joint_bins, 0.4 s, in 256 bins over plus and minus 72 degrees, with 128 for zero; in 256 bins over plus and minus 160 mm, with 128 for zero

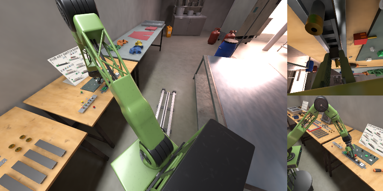R joints 1 42 112 -76 36 -57, 852 -158 36, 21 -58 -79, 86 50 -13, 21. Torso joints 556. Base. Camera -1 141 676, 50 -46 -74, -68 -74 0

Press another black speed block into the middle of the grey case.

128 128 128 127 128 129 29 128 128 128 128
